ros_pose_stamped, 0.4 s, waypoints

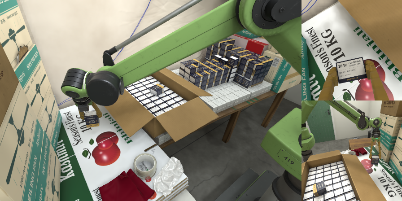R 681 -693 826, -17 -40 -90, -91 41 -1, 56. Camera 823 -48 1359, -47 -65 -59, -81 58 1
pose: {position: {x: 0.6808, y: -0.6934, z: 0.8265}, orientation: {x: 0.528, y: -0.819, z: 0.125, w: 0.185}}
gripper: {position: 0.0557}

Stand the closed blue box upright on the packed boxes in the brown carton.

pose: {position: {x: 0.5301, y: -0.6866, z: 0.8958}, orientation: {x: 0.602, y: -0.766, z: 0.143, w: 0.175}}
gripper: {position: 0.0518}
